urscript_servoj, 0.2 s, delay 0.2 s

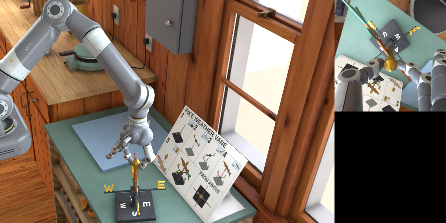R joints -9 41 -60 108 24 67 155, 474 -310 985, 0 0 -100, -46 89 0, 23, tips 0 -24 176, 30 102 174, 0 22 178, -30 99 175. Torso joints 786. Base. Camera -103 -1378 1979, 46 71 -54, 86 -51 7
servoj([-0.1497, 0.7144, -1.0409, 1.8780, 0.4194, 1.1661, 2.6969])
rq_move(216)
set_thumb([0.000, -0.024, 0.176])
set_index([0.030, 0.102, 0.174])
set_middle([0.000, 0.022, 0.178])
set_ring([-0.030, 0.099, 0.175])
set_torso([0.786])
set_base([0.000, 0.000, 0.0000])

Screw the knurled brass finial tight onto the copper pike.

servoj([-0.1887, 0.7490, -1.1000, 1.8834, 0.4617, 1.1956, 2.7899])
rq_move(208)
set_thumb([0.000, -0.027, 0.176])
set_middle([0.000, 0.025, 0.178])
set_ring([-0.030, 0.098, 0.175])
set_base([0.000, 0.000, 0.0003])
